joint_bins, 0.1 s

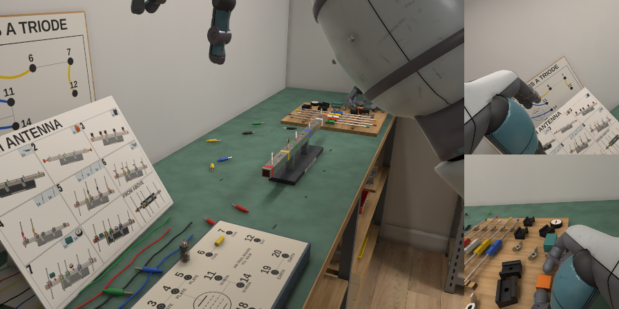R joints 36 62 -9 44 118 -70 -39, 593 -761 16, 3 62 -78, 100 -2 2, 18, tips 24 31 133, 26 85 135, 8 55 93. L joints 34 58 28 114 69 -78 1, 625 548 453, 42 -7 -91, -89 16 -42, 119, tips 21 14 152, 30 -130 154, 6 -130 154. Torso joints 508. Base. Camera 286 1056 498, 42 -83 -37, -89 -46 0

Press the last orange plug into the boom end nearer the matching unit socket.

128 128 128 128 128 128 128 41 128 128 128 128 128 128 128 128 128 128 128 128 128 128 128 128 255 128 128 128 128 128 128 128 128 128 128 128 128 128
